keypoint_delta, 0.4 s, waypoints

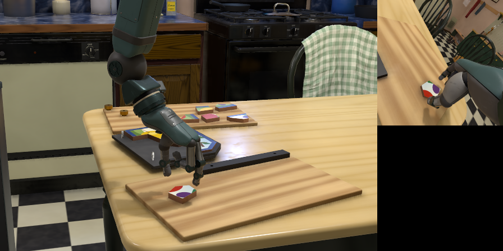R -6 393 952, 4 100 6, 81 0 -59, 36, tips 15 12 124, 15 81 126, 6 43 74. Base. Camera 1198, 1 29 96, 100 -2 0

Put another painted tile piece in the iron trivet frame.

R501523500496500502503500497t500499500i500500500m500500500 B500500500
